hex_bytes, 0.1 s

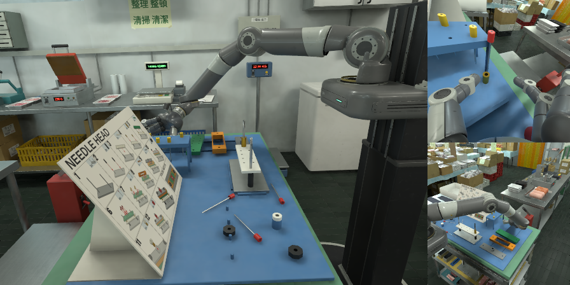R -268 388 1046, -53 45 -72, -84 -15 53, 71, tips 0 -52 176, 30 124 157, 0 42 178, -30 124 158. Base. Camera 458, -1 35 94, 100 3 0

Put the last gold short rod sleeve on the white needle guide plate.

8047E47F88167C9823AB98008398008008008008007CF800800800800800800800
